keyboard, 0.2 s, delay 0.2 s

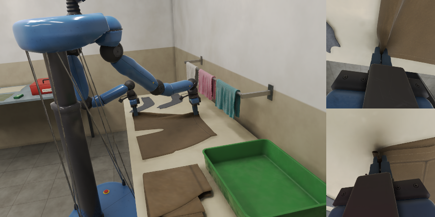R 187 668 1600, 10 99 4, 18 3 -98, 8. L -250 659 1633, 8 100 3, 18 2 -98, 7. Base. Camera 702, -3 36 93, 100 7 0

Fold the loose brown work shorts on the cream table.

R> r13 s10 i3 l2 x4 L> d1 r18 s8 i2 l3
